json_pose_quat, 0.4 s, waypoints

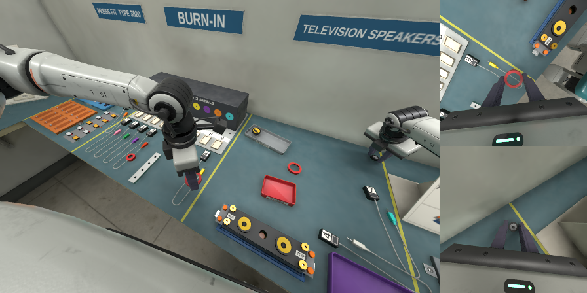R 703 -475 25, 32 -41 -85, -79 -61 0, 30. L 339 173 106, 0 0 -100, -84 -55 0, 50. Base. Camera 145 24 498, 64 21 -74, 31 -95 0
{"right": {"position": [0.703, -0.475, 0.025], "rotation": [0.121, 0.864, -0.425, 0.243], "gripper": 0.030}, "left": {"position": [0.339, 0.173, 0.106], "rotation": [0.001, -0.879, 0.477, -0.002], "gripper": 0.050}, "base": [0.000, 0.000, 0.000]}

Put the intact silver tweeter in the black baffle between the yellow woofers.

{"right": {"position": [0.703, -0.474, 0.038], "rotation": [0.120, 0.864, -0.425, 0.243], "gripper": 0.021}, "left": {"gripper": 0.045}}
